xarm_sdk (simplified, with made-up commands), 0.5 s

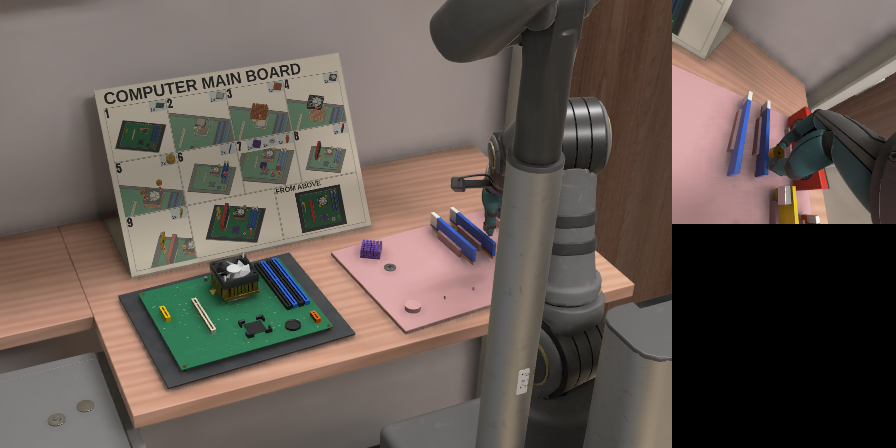R 465 -145 934, 0 0 -100, 89 -46 0, 7, tips 13 25 105, 13 51 105, 5 38 53. Base. Camera -779 674 1831, 78 -34 -52, -40 -92 1
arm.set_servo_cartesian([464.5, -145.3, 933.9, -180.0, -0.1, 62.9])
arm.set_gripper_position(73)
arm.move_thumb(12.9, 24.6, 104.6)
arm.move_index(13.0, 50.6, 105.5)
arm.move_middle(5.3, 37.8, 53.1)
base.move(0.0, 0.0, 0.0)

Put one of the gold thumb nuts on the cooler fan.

arm.set_servo_cartesian([470.5, -10.5, 950.5, -180.1, 0.1, 78.9])
arm.set_gripper_position(0)
arm.move_thumb(13.9, 36.5, 101.5)
arm.move_index(14.9, 38.8, 101.5)
arm.move_middle(5.3, 37.8, 52.8)
base.move(0.0, 0.1, 0.0)
